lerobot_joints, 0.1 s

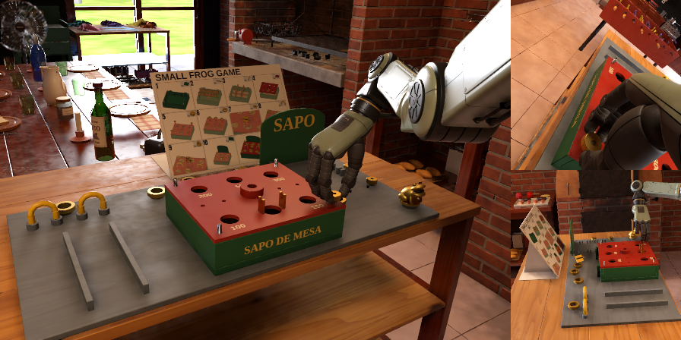R joints 19 49 42 34 -108 -114, 677 -98 116, 1 0 -100, -18 98 0, 22, tips 19 33 149, 31 75 150, 8 74 151, -13 48 80. Torso joints 830. Base. Camera -85 308 522, 88 -27 -39, -28 -96 3
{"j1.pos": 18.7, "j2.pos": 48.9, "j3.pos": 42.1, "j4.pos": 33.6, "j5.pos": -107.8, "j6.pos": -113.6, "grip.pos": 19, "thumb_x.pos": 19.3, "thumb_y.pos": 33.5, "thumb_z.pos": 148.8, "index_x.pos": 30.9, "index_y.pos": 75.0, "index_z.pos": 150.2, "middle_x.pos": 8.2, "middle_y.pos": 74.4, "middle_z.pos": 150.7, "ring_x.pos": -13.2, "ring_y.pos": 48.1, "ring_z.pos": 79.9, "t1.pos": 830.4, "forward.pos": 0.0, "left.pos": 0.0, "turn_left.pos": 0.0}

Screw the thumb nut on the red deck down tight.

{"j1.pos": 20.0, "j2.pos": 43.5, "j3.pos": 52.8, "j4.pos": 36.5, "j5.pos": -105.8, "j6.pos": -101.4, "grip.pos": 4, "thumb_x.pos": 20.3, "thumb_y.pos": 46.5, "thumb_z.pos": 145.8, "index_x.pos": 29.9, "index_y.pos": 70.0, "index_z.pos": 148.2, "middle_x.pos": 8.2, "middle_y.pos": 70.4, "middle_z.pos": 147.7, "ring_x.pos": -13.2, "ring_y.pos": 48.1, "ring_z.pos": 75.9, "t1.pos": 830.3, "forward.pos": 0.0, "left.pos": 0.0, "turn_left.pos": 0.0}
